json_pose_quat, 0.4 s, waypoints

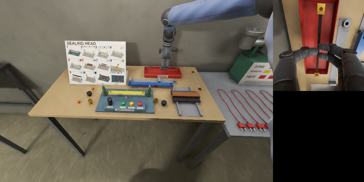R 920 -276 63, 0 0 -100, -99 14 0, 1, tips 0 -13 158, 15 11 160, -15 11 160. Base. Head -4 43. Camera 140 -11 574, 72 -5 -69, -7 -100 0
{"arm": {"position": [0.920, -0.276, 0.063], "rotation": [0.002, 0.655, -0.756, -0.001], "gripper": 0.001, "thumb": [0.000, -0.013, 0.158], "index": [0.015, 0.011, 0.160], "middle": [-0.015, 0.011, 0.160]}, "base": [0.000, 0.000, 0.000], "head": [-0.070, 0.758]}

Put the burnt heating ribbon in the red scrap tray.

{"arm": {"position": [0.924, -0.278, 0.035], "rotation": [0.000, 0.660, -0.751, 0.001], "gripper": 0.000, "thumb": [0.000, -0.010, 0.156], "index": [0.015, 0.007, 0.159], "middle": [-0.015, 0.008, 0.159]}}
